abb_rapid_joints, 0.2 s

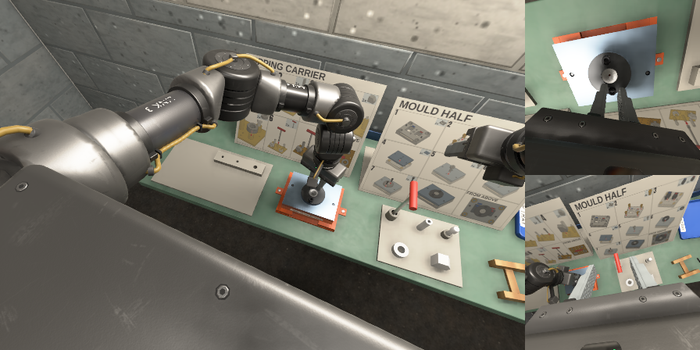R joints 121 29 -116 136 -70 -22 11, 510 -200 364, 57 3 -82, 6 -100 0, 60. L joints 73 2 -99 70 -75 -12 138, 522 41 74, 0 1 -100, 32 95 1, 20. Torso joints 910. Base. Head 25 58. Camera 113 28 731, 48 22 -85, 42 -91 0
T_ROB_R: MoveAbsJ [121.2,28.7,-115.8,135.8,-70.4,-22.2,11.1], vmax, fine, tool0;
T_ROB_R: g_MoveTo 59.8;
T_ROB_L: MoveAbsJ [73.5,2.3,-99.1,69.5,-75.4,-12.3,138.4], vmax, fine, tool0;
T_ROB_L: g_MoveTo 19.6;
Set_torso [910.3];
Set_base [0.0,0.0,0.0];
Set_head [24.8,58.3];

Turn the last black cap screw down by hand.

T_ROB_L: MoveAbsJ [73.5,2.3,-99.1,69.6,-75.4,-12.3,138.3], vmax, fine, tool0;
T_ROB_L: g_MoveTo 0.0;
Set_base [0.1,0.0,0.0];
Set_head [24.6,58.3];
